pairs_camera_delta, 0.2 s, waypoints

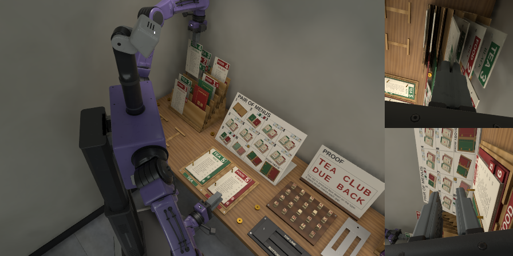R 116 308 1221, 71 -54 45, 17 75 63, 22. L 17 -468 1510, -11 76 64, 74 -37 57, 2. Base. Camera 1177, 0 -70 -72

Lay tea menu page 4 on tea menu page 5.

R: position x=-8 y=-77 z=+2 rotation rx=+4.3 ry=+0.4 rz=-11.2 | L: position x=+7 y=-24 z=-44 rotation rx=-1.0 ry=+0.2 rz=+0.9 grip=-2 | base forward=+0 left=+0 turn_left=+0.0
